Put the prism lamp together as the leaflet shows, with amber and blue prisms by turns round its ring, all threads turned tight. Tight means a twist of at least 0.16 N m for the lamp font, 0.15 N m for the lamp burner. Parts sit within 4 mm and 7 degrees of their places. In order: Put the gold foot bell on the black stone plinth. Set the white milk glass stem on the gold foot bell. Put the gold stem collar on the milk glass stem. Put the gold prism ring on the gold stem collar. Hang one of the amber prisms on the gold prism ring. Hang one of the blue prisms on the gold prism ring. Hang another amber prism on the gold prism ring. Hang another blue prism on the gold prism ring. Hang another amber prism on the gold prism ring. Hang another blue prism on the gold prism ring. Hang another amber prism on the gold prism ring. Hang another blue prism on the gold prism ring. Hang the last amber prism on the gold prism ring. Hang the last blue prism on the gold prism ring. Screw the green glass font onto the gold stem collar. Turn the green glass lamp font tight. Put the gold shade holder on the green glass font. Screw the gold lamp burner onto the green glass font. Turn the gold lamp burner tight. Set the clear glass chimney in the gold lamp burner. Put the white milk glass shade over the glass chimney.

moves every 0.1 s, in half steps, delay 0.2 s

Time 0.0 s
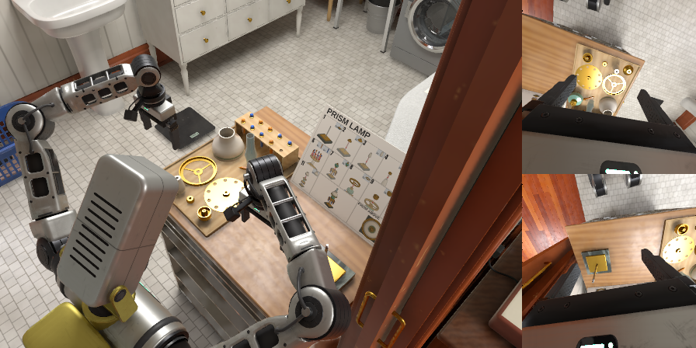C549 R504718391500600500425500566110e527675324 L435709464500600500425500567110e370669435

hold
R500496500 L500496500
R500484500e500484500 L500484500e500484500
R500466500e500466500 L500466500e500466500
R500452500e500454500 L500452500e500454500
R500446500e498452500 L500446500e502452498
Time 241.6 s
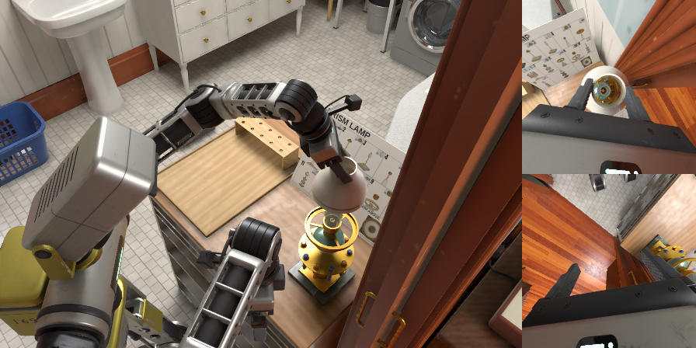C549 R501693335500600500495500600110e469650272 L548677402553585501501500400056e473666445

L498592500
L498590500
L500584500
L500576500
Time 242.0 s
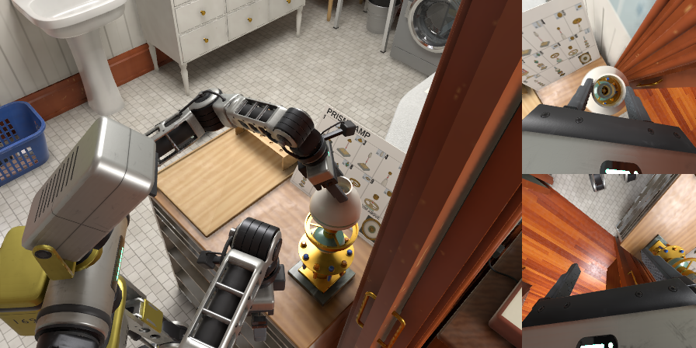C549 R501693335500600500495500600110e469650272 L548696402553585501501500400056e473675452

L498554500
L498532500
L500512500
hold
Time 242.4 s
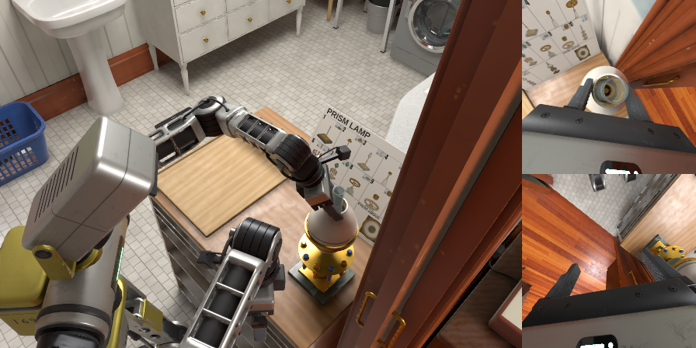C549 R501693335500600500495500600110e469650272 L548708402553585501501500400056e473681454

hold
L498502500500500500521
hold
hold
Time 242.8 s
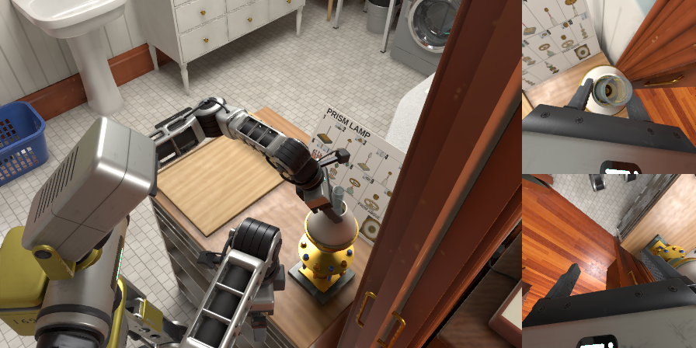C549 R501693335500600500495500600110e469650272 L548709402553585501501500400056e473681454

hold
L502492500
L500478500
L490456499
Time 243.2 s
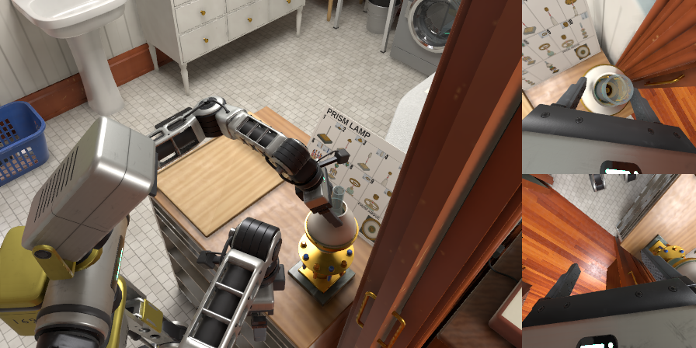C549 R501693335500600500495500600110e469650272 L548708402553585501501500400077e473681454

L472434501
L446424504e478462515
L420426507e467460526
L408436509
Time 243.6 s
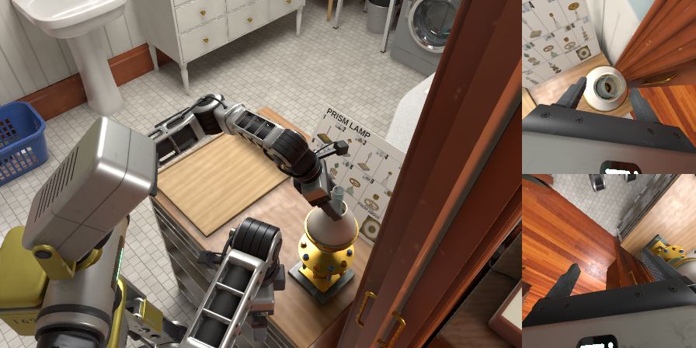C549 R501693335500600500495500600110e469650272 L544698402553585500501500400077e471676455

L408444507
L426454505
L450466504
L474480503
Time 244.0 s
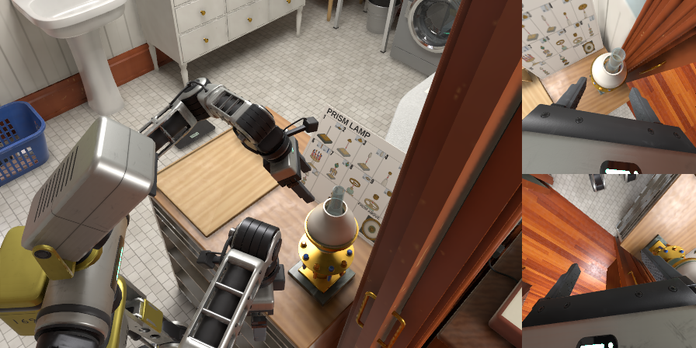C549 R501693335500600500495500600110e469650272 L525685404554584501501500400077e464670461

hold
hold
hold
hold
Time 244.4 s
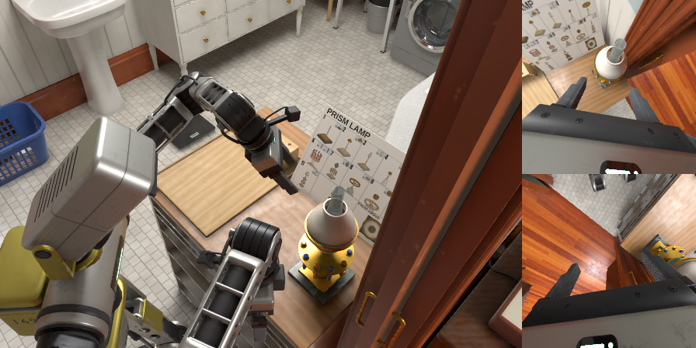C549 R501693335500600500495500600110e469650272 L520681404553585501501500400077e463668461

hold
hold
hold
hold
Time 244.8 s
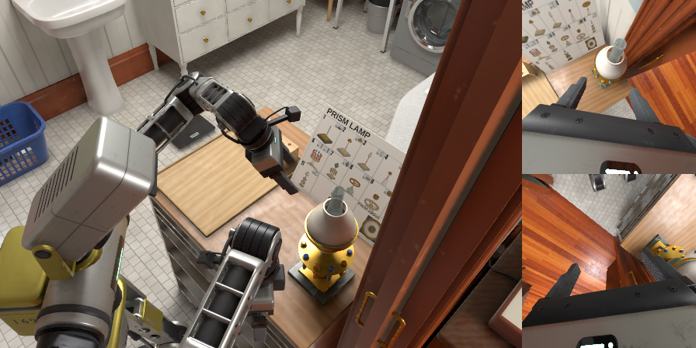C549 R501693335500600500495500600110e469650272 L520681404553585501501500400077e463668461

hold
hold
hold
hold
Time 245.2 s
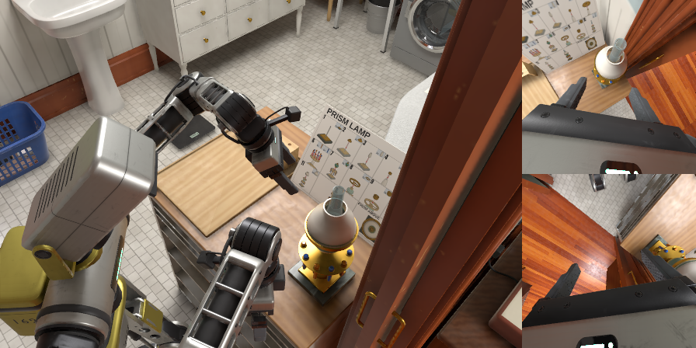C549 R501693335500600500495500600110e469650272 L521681404553585501501500400077e463668461

done
